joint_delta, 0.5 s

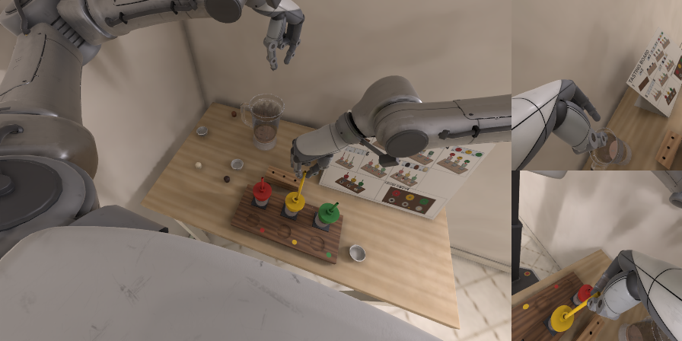R joints 90 52 -92 136 94 -35 -14, 406 3 285, 0 0 -100, -35 94 0, 0, tips 17 39 134, 18 58 136, 7 48 70, -11 46 62. L joints 71 63 -48 130 71 -80 52, 584 136 453, 0 0 -100, -86 50 0, 12, tips 15 -31 134, 17 -71 135, 7 -47 80, -11 -44 71. Torso joints 923. Base. Head 21 58. Camera 121 25 726, 49 19 -85, 35 -94 0

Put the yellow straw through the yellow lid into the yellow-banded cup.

R492493493497481503508501t501507498i501492497m500500500r500500500 L500500500500500500500501t500500500i500500500m500500500r500500500 B500500500 E499499
